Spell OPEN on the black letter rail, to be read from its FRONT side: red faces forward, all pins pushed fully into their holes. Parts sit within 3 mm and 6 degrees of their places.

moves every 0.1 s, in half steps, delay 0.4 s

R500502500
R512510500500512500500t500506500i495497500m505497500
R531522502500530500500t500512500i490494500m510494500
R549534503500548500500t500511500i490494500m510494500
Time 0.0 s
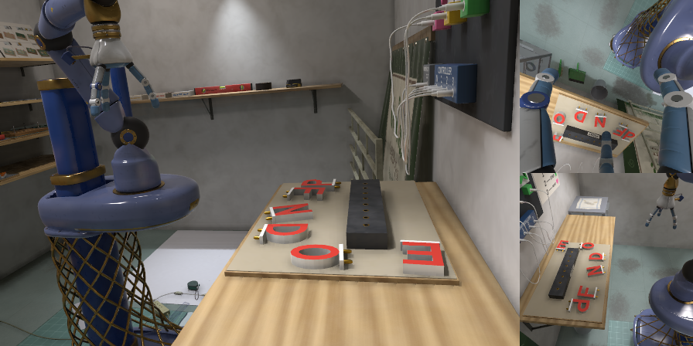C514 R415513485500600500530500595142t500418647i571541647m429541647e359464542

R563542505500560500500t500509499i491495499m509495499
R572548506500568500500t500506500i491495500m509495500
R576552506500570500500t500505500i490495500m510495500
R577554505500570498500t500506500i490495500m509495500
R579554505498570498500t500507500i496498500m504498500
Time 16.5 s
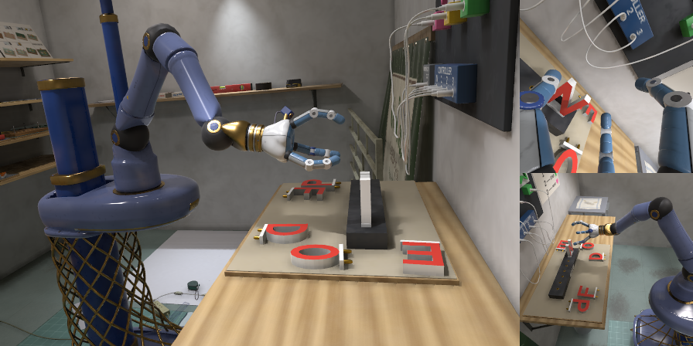C514 R533542454596516478487458410096t500422646i547527647m470517647e439478517

B524455500
B528449500
B530445500
B532441500
B534438500
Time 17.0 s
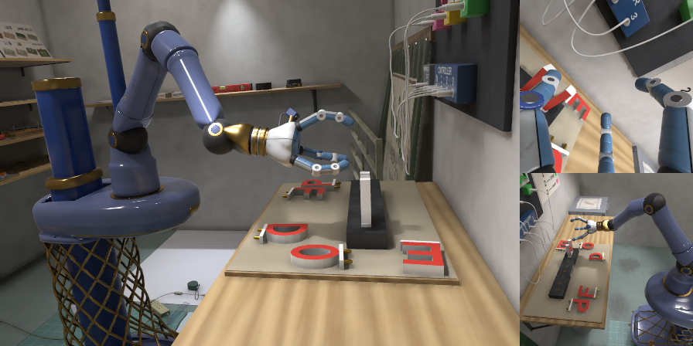C514 R537543436596516478487458410096t500422646i547527647m470517647e442478499

B534438500
B534438501
B532440501
B530443500
B528449500
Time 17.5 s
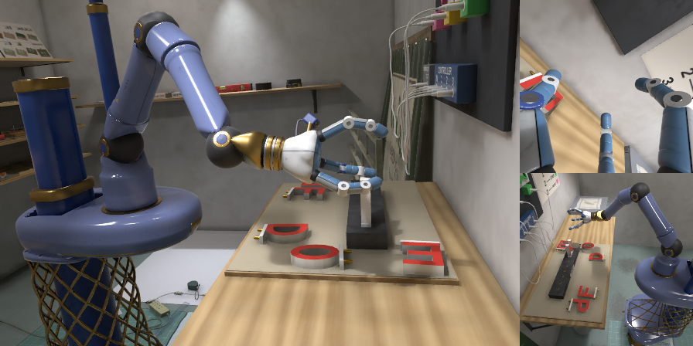C514 R544542403596516478487458410096t500422646i547527647m470517647e449478465

B525455500
B521462500
B516470500
B512478500
B507487500
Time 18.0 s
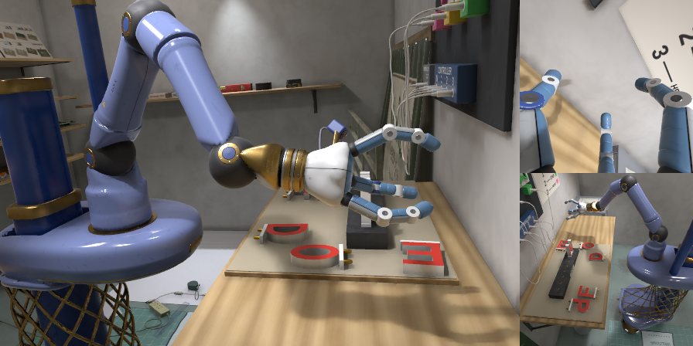C514 R549542373596516478487458410096t500422646i547527647m470517647e455478438

hold
hold
hold
hold
hold
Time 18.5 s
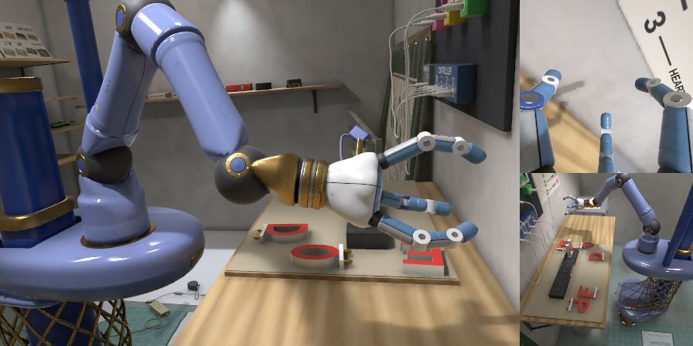C514 R552542357596516478487458410096t500422646i547527647m470517647e458478422

hold
R503506510489488508500t500516501i497498500m486509500
R507512519478474515500t500522501
R510516527467462521500t500522500i497498500
R510518531461454524500t500505499i497499500m498502499
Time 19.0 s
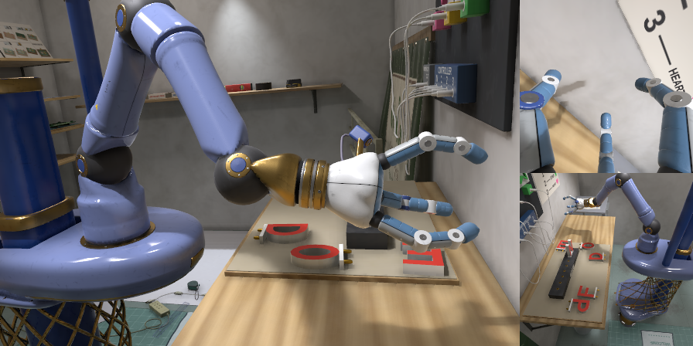C514 R552542357596516478487458410096t500422646i547527647m470517647e458478422

R511522533457450524500t500507500i487493499m511494498
R511522535457450522500t500504500i499500500m499501500
R511520535454452521500t500506500i502501500m496502500
R511520537454452519500
R511522539454452517500
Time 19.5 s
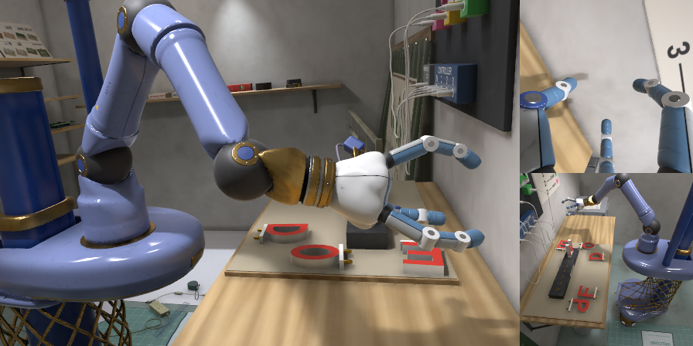C514 R554545362596527498515439422089t500444647i544526647m457525647e459480420

R514524540452452515500
R514522540451452513500
R512522543451452513500
R512526545451454513500
R515526546451454513500
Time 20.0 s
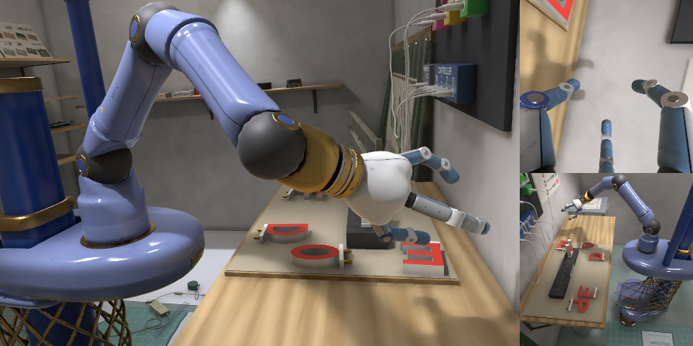C514 R556552373583550524556421473085t500449647i543525647m457525647e465485421

R515526548451454513500e526504539
R515528550450454515500
R516530556450454517500
R516530558450454519500
R517534562453456523500
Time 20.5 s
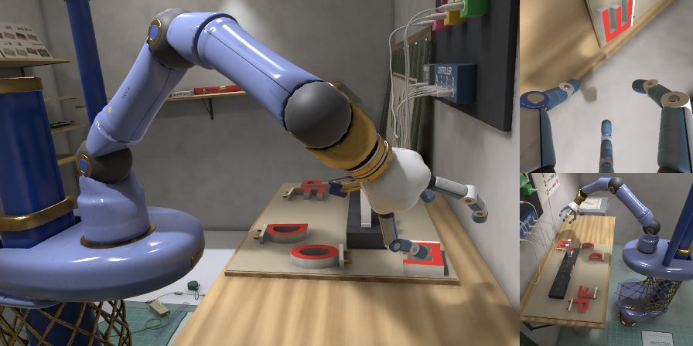C514 R558557383566569529563428528085t500449647i543525647m456525647e470486425

R520538570456458530500
R521544578459462540500
R524546582466466545500
R520542572478476542500
R516534554491486534500
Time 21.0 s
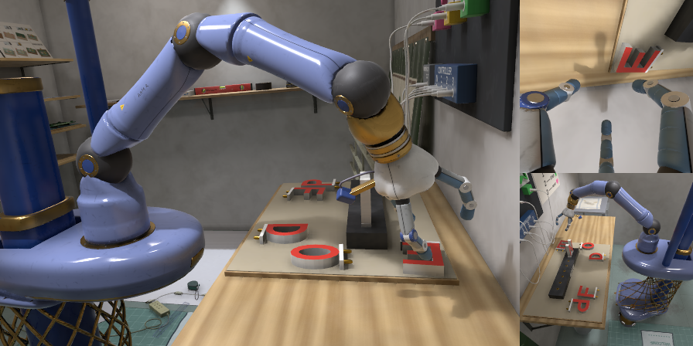C514 R561566399540591515547466582086t500449647i543525647m456525647e479488443

R511524533497494523500
R507516519498498514500
hold
R503502506
hold
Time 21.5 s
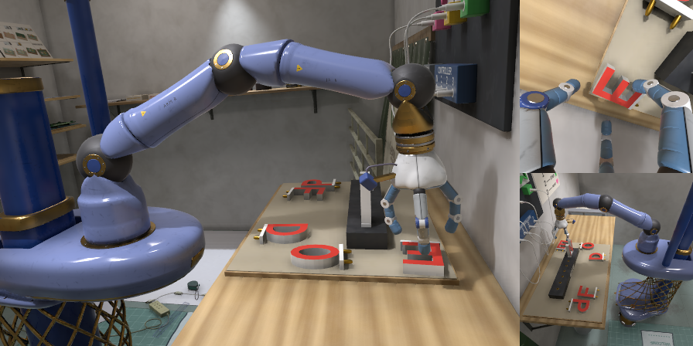C514 R564576415505600501531498595086t500449647i543525647m456525647e490504451

R504502501
R504504499
R506516497500500502500
R510530497500498502500
R510542497
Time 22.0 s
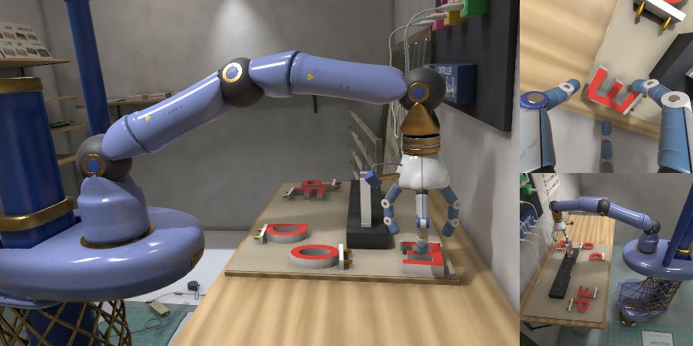C514 R565577417501600500531500595086t500449647i543525647m456525647e491506451

R508544497
R506540499
R504532501
R502520502
hold
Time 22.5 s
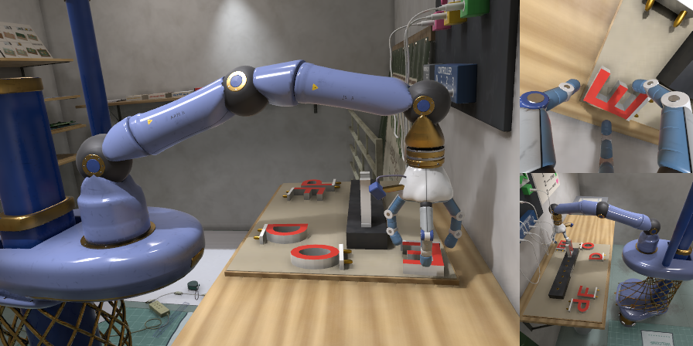C514 R566583416500600500530500595086t500449647i543525647m456525647e493510450

hold
hold
hold
R504502499500500502500
R506502501
R506502501
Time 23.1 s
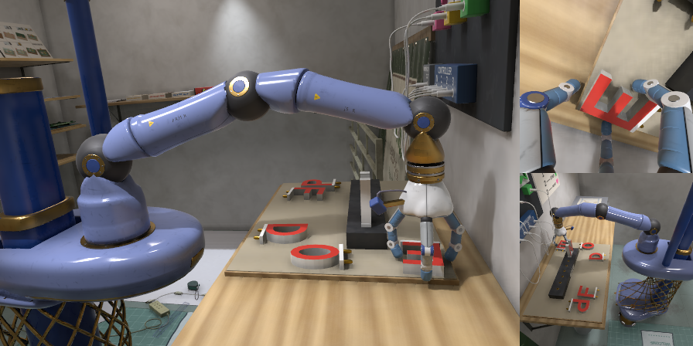C514 R566589416500600500530500595086t500449647i543525647m456525647e494513450

hold
hold
Rt500517500i489493500m510494500
hold
hold
Ri495497500
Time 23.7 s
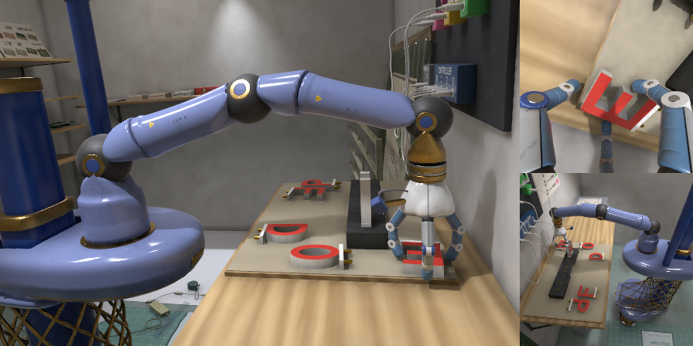C514 R566589416499600500530500595086t500449647i543525647m456525647e494514449

Rt500504499i493497499m504498500
Rt500506499i491496499m505497500
Rt500508498i489495498m507496499
Rt500509498i488494498m508496499
Rt500510498i487493497m510495498
Rt500510497i486492496m512495497
hold
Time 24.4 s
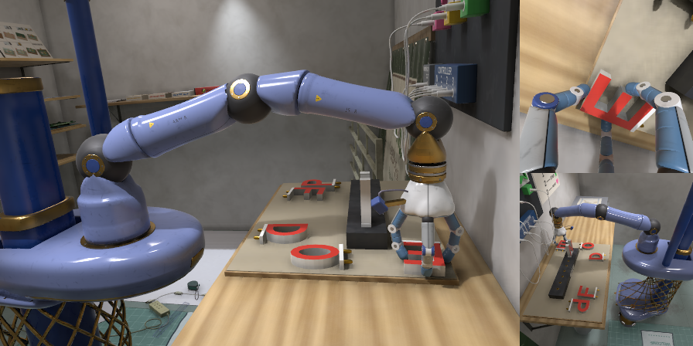C514 R566589416499600500530500595062t500464647i534520647m464521647e494514449

hold
R504484501
R500464502e495480507
R484450504
R463446511
R436454517
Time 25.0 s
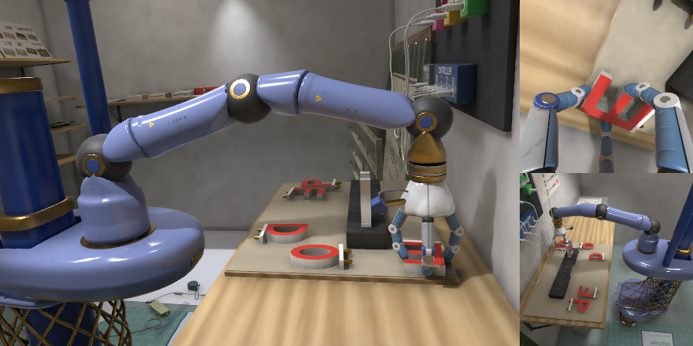C514 R566588416499600500530500595060t500466647i533520647m464521647e494514449

R416466520
R406474523
R404474523
R405474527498500500500e426418535
R405470531497498496500e416420534
